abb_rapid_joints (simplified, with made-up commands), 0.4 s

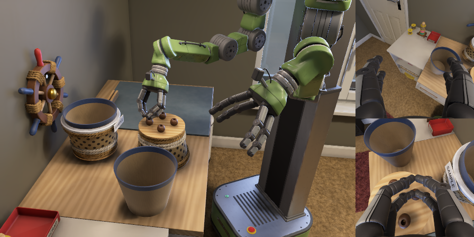R joints -16 -2 78 32 46 -87 83, 642 50 995, 43 48 -76, 74 -67 0, 0, tips 19 -5 146, 18 7 147, -18 6 146, -18 -6 145. L joints 44 -10 90 53 69 -110 95, 560 472 1176, 79 0 -62, 0 -100 0, 126, tips 18 74 147, 18 -74 147, -18 -74 147, -18 74 147. Torso joints 721. Base. Camera 932 1034 1613, -32 -79 -53, -93 37 2
T_ROB_R: MoveAbsJ [-15.6,-2.2,77.6,32.1,46.4,-86.6,83.1], v10, fine, tool0;
T_ROB_R: g_MoveTo 0.0;
T_ROB_R: Set_thumb [18.6,-5.4,146.3];
T_ROB_R: Set_index [18.4,7.1,146.6];
T_ROB_R: Set_middle [-18.4,5.9,146.0];
T_ROB_R: Set_ring [-18.4,-6.4,145.0];
T_ROB_L: MoveAbsJ [44.2,-9.7,90.2,53.0,69.1,-110.4,95.5], v10, fine, tool0;
T_ROB_L: g_MoveTo 126.1;
T_ROB_L: Set_thumb [18.4,74.0,146.6];
T_ROB_L: Set_index [18.4,-74.1,146.5];
T_ROB_L: Set_middle [-18.4,-74.1,146.5];
T_ROB_L: Set_ring [-18.4,74.1,146.5];
Set_torso [720.7];
Set_base [0.0,0.0,0.0];

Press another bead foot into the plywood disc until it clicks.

T_ROB_R: MoveAbsJ [-15.6,-1.9,75.2,31.8,45.6,-84.2,81.5], v40, fine, tool0;
T_ROB_R: g_MoveTo 0.1;
T_ROB_R: Set_thumb [18.5,-3.4,144.3];
T_ROB_R: Set_index [18.4,1.9,144.0];
T_ROB_R: Set_middle [-18.4,1.7,144.7];
T_ROB_R: Set_ring [-18.4,-3.3,144.6];
T_ROB_L: MoveAbsJ [43.9,-9.0,89.7,52.5,68.6,-110.2,95.4], v10, fine, tool0;
